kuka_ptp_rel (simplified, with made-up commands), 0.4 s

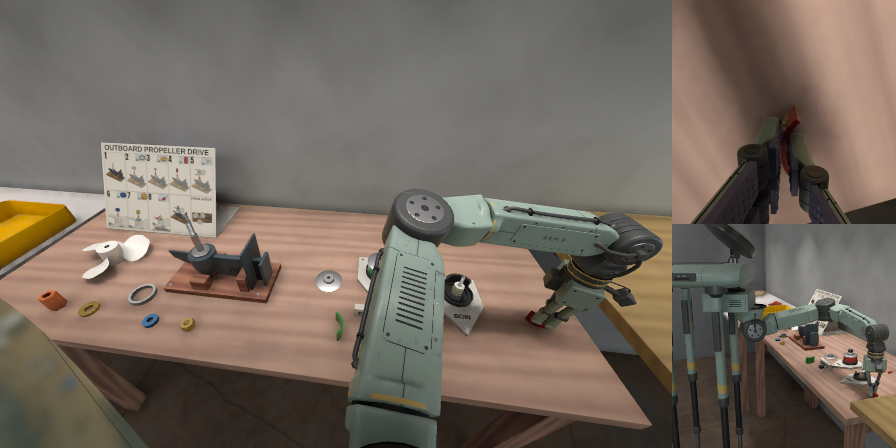R joints -21 102 97 87 -103 -84 -157, 753 -217 36, 0 0 -100, 100 4 0, 5. Torso joints 619. Base. Camera 230 44 561, 68 40 -61, 51 -86 0

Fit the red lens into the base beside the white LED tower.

PTP_REL {A1 -0.10, A2 0.15, A3 -0.26, A4 0.06, A5 -0.11, A6 -0.26, A7 0.48}
GRIP(0.1)
